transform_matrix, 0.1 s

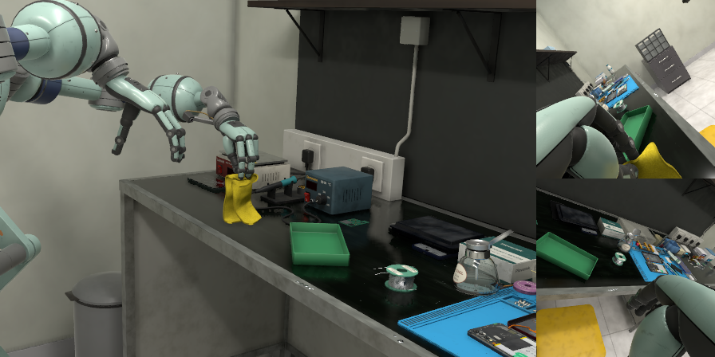R 482 15 227, 0 0 -100, 100 0 0, 96, tips 15 -12 123, 21 106 124, 4 106 125, -13 107 122. L 574 366 115, 24 -24 -94, -67 66 -34, 1, tips 15 -39 123, 24 -54 125, 7 -55 124, -10 -43 56. Camera 911 -1066 460, -18 95 -23, 98 20 4
right matrix: -0.001 1.000 0.000 0.482 1.000 0.001 -0.001 0.015 -0.001 0.000 -1.000 0.227; gripper: 0.096; thumb: 0.015 -0.012 0.123; index: 0.021 0.106 0.124; middle: 0.004 0.106 0.125; ring: -0.013 0.107 0.122
left matrix: -0.707 -0.666 0.237 0.574 -0.707 0.664 -0.242 0.366 0.004 -0.339 -0.941 0.115; gripper: 0.001; thumb: 0.015 -0.039 0.123; index: 0.024 -0.054 0.125; middle: 0.007 -0.055 0.124; ring: -0.010 -0.043 0.056

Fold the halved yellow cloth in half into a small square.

right matrix: -0.001 1.000 0.001 0.482 1.000 0.001 -0.001 0.015 -0.001 0.001 -1.000 0.227
left matrix: -0.708 -0.666 0.235 0.560 -0.707 0.665 -0.243 0.380 0.005 -0.338 -0.941 0.102; gripper: 0.000; thumb: 0.017 -0.050 0.119; index: 0.023 -0.048 0.122; middle: 0.006 -0.051 0.122
